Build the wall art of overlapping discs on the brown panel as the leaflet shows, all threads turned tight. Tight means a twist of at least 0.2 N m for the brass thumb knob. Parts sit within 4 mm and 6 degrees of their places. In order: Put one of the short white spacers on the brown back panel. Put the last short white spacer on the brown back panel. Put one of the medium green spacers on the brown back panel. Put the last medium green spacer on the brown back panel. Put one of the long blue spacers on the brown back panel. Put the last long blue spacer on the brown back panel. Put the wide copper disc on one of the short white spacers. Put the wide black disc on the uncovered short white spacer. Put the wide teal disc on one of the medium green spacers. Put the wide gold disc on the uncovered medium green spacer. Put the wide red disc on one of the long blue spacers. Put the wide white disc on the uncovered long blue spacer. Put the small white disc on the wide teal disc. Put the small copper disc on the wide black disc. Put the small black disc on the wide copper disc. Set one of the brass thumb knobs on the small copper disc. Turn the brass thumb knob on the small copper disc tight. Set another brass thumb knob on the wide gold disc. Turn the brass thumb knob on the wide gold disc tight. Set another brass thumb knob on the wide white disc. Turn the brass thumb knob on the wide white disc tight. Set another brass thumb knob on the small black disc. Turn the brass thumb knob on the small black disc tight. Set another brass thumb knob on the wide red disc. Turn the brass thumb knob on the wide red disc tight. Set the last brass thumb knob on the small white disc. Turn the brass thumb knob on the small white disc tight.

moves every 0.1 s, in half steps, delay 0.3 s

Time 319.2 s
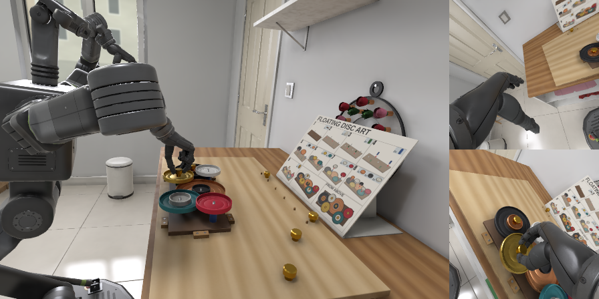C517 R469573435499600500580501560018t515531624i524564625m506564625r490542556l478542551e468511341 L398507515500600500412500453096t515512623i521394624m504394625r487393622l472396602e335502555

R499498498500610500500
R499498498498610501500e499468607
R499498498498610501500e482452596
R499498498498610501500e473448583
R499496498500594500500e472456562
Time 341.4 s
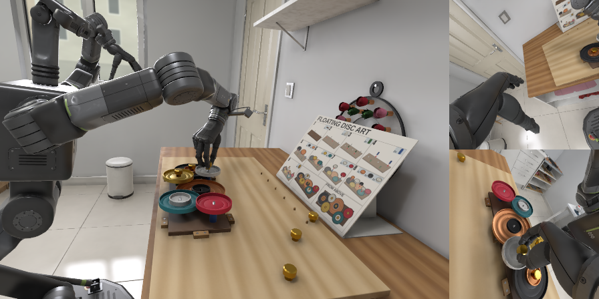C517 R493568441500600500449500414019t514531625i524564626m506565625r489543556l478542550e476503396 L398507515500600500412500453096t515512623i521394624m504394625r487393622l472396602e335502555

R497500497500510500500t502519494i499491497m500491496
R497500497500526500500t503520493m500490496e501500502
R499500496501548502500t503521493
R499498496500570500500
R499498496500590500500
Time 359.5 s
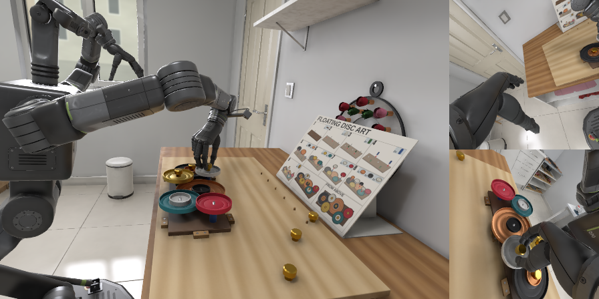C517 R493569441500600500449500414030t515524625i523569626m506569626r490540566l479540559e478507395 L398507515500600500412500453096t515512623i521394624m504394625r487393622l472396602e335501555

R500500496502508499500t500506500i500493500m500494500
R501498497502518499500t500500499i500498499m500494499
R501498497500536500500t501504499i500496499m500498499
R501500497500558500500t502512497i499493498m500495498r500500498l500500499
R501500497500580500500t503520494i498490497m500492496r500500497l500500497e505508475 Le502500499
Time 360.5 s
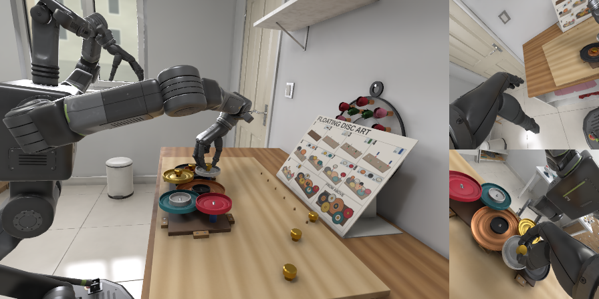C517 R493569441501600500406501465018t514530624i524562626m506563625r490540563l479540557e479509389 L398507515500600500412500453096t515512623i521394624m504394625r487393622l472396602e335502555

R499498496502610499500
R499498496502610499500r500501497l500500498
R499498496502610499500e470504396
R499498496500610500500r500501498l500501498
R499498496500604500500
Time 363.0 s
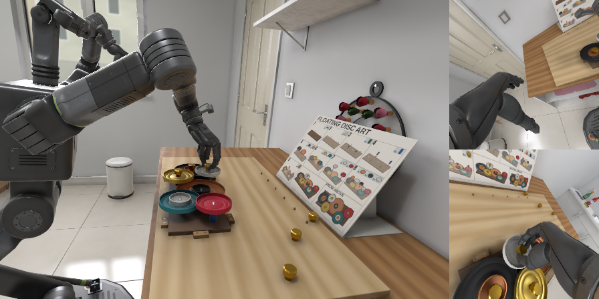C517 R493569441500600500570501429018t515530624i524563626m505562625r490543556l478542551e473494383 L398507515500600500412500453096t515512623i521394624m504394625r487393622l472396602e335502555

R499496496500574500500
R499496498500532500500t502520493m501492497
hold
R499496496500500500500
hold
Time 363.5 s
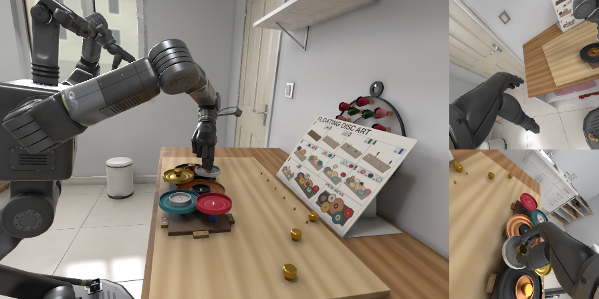C517 R493569441500600500496500400018t515530624i524562626m505562625r490543556l478542551e473496397 L398507515500600500412500453096t515512623i521394624m504394625r487393622l472396602e335501555

R499496498500498500500t501513496i498492497m500495498
R499496498500492500500t500502500i500499500m500499500
R499496498502478499500t500499500i500501500m500501500
R499494498502458499500t500499500i500501500m500502500e493482486
R499492498500434500500t500498500i500502500m500502500
R499494496500410500500t500498500i500502500m500502500
R499496496500396500500t500496500i499506500m500505500r500499502l500499502e493476447
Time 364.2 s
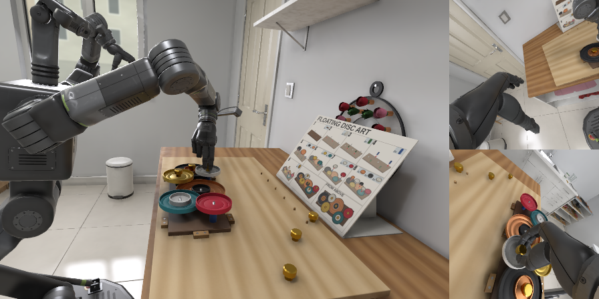C517 R493569441499600500502500400021t515528625i525564626m506563626r490543556l478542551e473496396 L398507515500600500412500453096t515512623i521394624m504394625r487393622l472396602e335501555

R499498496502392499500t500497500i499504500r500499504l500499503
R499498496502390499500m500502500r500497505l501498506
R499500496500390500500r500499506l500499503e496500410
R499498496500388500500r500500504
R497498497500390500500i500500499r500501503l500500502
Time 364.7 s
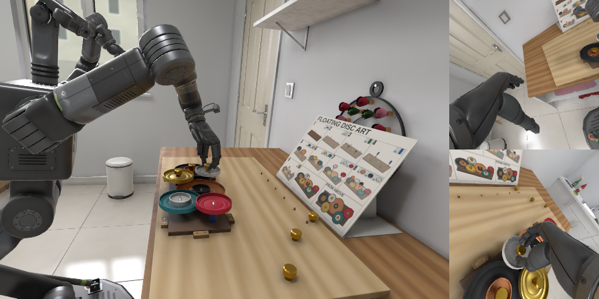C517 R493569441499600500571500430030t515524625i524569626m507569626r490542558l478541552e471491386 L398507515500600500412500453096t515512623i521394624m504394625r487393622l472396602e335501555

R499498496502390499500r500500502e500560379
R501498497502390499500t500501500r500500502
R502498495503394501500l500500502
R501498497503406501500r500500501
R501498497502416499500e486530452
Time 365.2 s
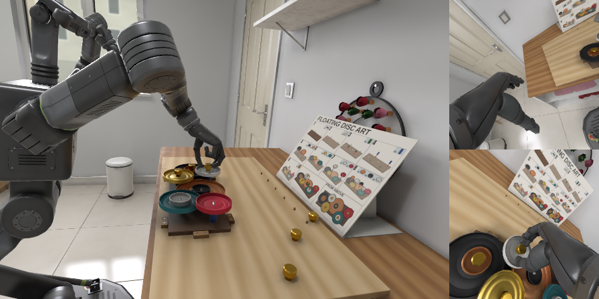C517 R492569441500600499598500521030t515524625i524569625m507569625r490541564l478540557e471497360 L398507515500600500412500453096t515512623i521394624m504394625r487393622l472396602e335502555

R502500499500418500500l501500501
R502498499501420502500e505548479
R502498499501420502500l501499501e518574491
R502500499500416500500e525582505 Le500500500
R502500499500408500500e528574524
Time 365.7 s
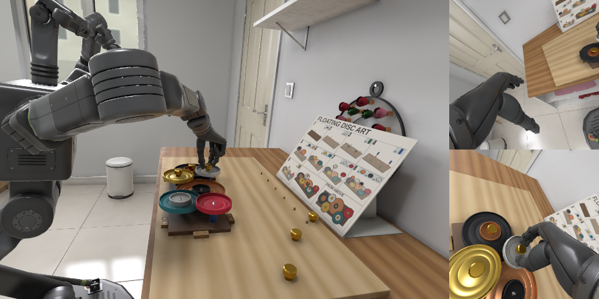C517 R493568440501600499550500587030t515525625i524570625m507569625r490541566l478540559e468508343 L398507514500600500412500453096t515512623i521394624m504394625r487393622l472396602e335501555

R499500498500402500500
R500498500500394500500
R498498501500390500500
R499498503500388500500
R500500500500388500500e531504601
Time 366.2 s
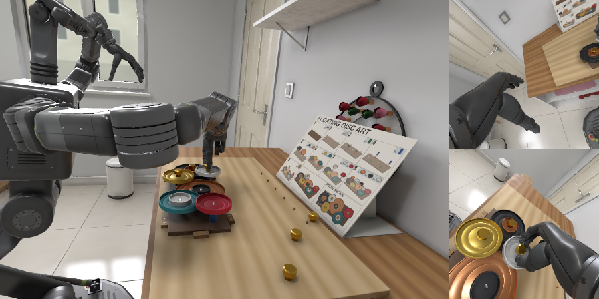C517 R493568440500600499475501597030t515525625i524570625m507569625r490540566l479539560e474525346 L398507514500600500412500453096t515512623i521394624m504394625r487393622l472396602e334501555

R500498500500388500500e523488602
R500498500499388498500
R498494501499388498500e506476596
R497500499497388497500e499460590
R499500498497390497500e487424580
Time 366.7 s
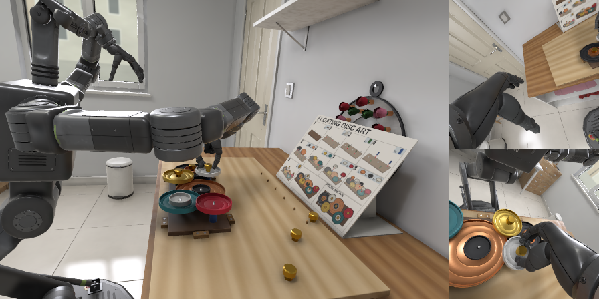C517 R493569440500600501406499534030t515525625i524570625m507569626r490540566l479539560e482527369 L398508515500600500412500453096t515512623i521394624m504394625r487393622l472396602e335502555

R500502500497390497500e478416568
R501496497499388496500e478422555
R500498496499412498500e483452534
R500496496500454500500
hold
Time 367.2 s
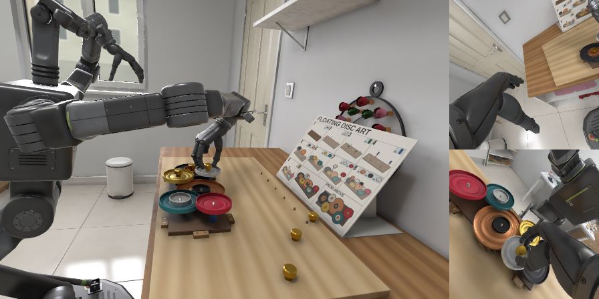C517 R493569441499600501420500440030t515525625i524570625m507569626r490540566l479539560e480515390 L398507515500600500412500453096t515512623i521394624m504394625r487393622l472396602e335501555

hold
hold
R500500500t500504500i500498500m500497500
R500502500499504498500t500506500i500496500m500494500
R499500498499512498500
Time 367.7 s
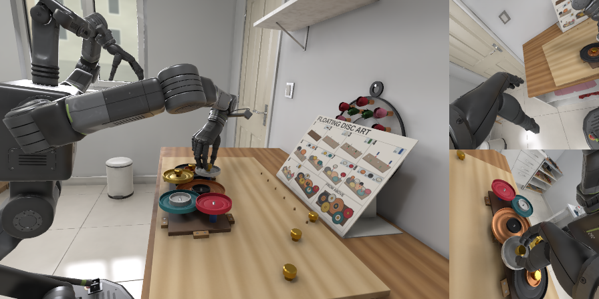C517 R493569441499600500449500414030t515525625i524570625m507569626r490540566l479539560e478508394 L398507515500600500412500453096t515512623i521394624m504394625r487393622l472396602e335502555

R499500496500522500500t500502500i500496500m500494500
R499498496500542500500t500500499i500496500m500499499e504506492
R499498498500564500500i500496500
R500498496502586499500t501505499i500499500m500497499e505504468 Le497498499
R500500496502600499500t501513497i499497499m499493498r500500498l500501498
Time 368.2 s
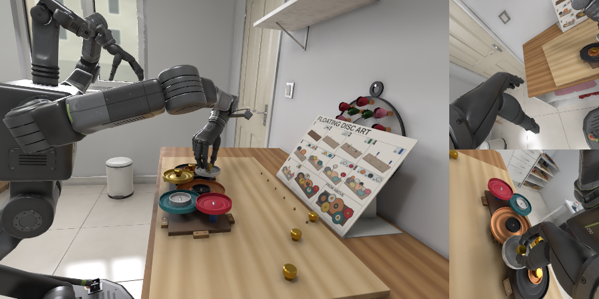C517 R493569441500600500442500418022t515528625i524566625m507564626r490540566l479539560e478509394 L398507515500600500412500453096t515512623i521394624m504394625r487393622l472396602e335502555

R500498496502608499500t502518496i499495498m499490497r500500497l501500497e503500435 Le502500499
R499498496501610502500t503518495i499493498m499489496
R499498496501612502500t503520494i499492497r500500497l501500497e501514404
R499498496502608499500i498491497m500489495r500500497e496524393
R499496496502610499500l500500498
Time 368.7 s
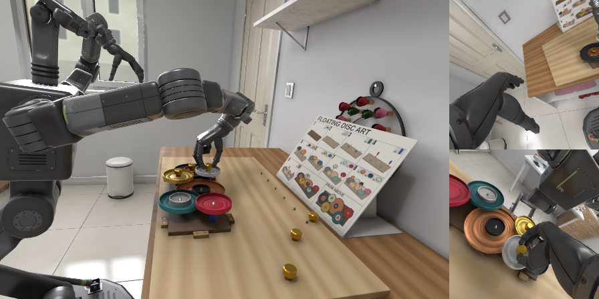C517 R493570441501600500402501479019t514530624i524564625m506563626r490540564l479539558e480511385 L398507515500600500412500453096t515512623i521394624m504394625r487393622l472396602e334501555

R499496496502610499500r500500497l500500498
R499496496502610499500e467488406
R497496497502608499500r500501497l500501498
R497496497502602499500e459462434
R497496497501594497500
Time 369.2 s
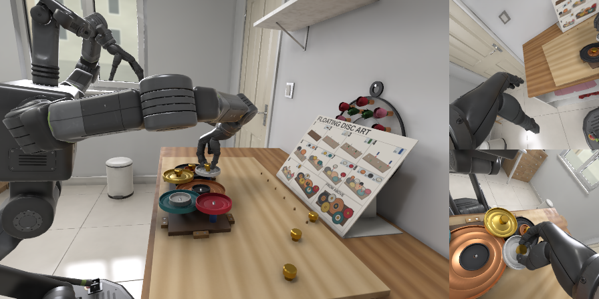C517 R493570441500600499429501570018t514530624i523564625m506563625r490540560l479539555e477514360 L398507515500600500412500453096t515512623i521394624m504394625r487393622l472396602e335502555

R497496497499584498500r499501498l500501498
R497496499502572499500
R497496499502564499500e470430511
R497496497499562498500r500502499l500501499e473432521
R497496499497564499500t502517494i499492497m499489496e484454521
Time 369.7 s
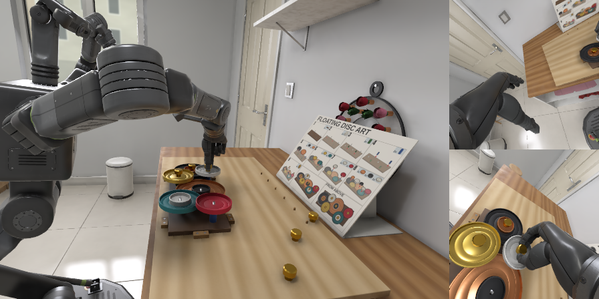C517 R493570440500600499508501600018t514531624i523564625m506563625r490541557l479540552e468504345 L398507515500600500412500453096t515512623i521394624m504394625r487393622l472396602e335501555

R497498499499564498500t502519494i499490497m499488496e500488513
R497496499499566498500e513510512
R497498499500578500500e525524523
R497498499500594500500m500488495e538534546
R498496501499606498500e543526569
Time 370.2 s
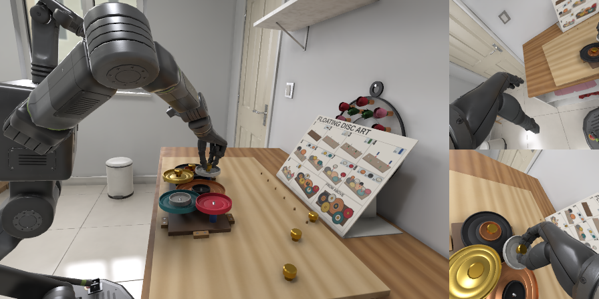C517 R493570440499600500560501580018t514531624i524564625m506563626r490543556l478542550e464493349 L398507515500600500412500453096t515512623i521394624m504394625r487393622l472396602e335501555

R500496500497610499500
R500496500498612501500
R500496500498610501500e509476612
R499496498499610498500
R499498498497610499500e498486599
